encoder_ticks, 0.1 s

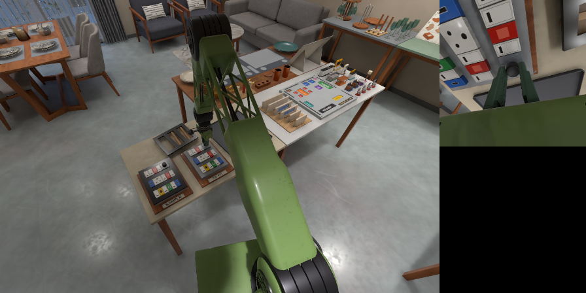R joints -8 62 103 0 15 75, 845 116 62, 0 0 -100, 92 39 0, 24. Torso joints 869. Head -11 49. Camera 16 180 987, 65 -12 -75, -18 -98 0
1952,2749,3224,2050,2219,2905,24,869,1928,2605

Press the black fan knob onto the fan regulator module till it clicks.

1952,2751,3224,2047,2216,2908,18,868,1927,2604
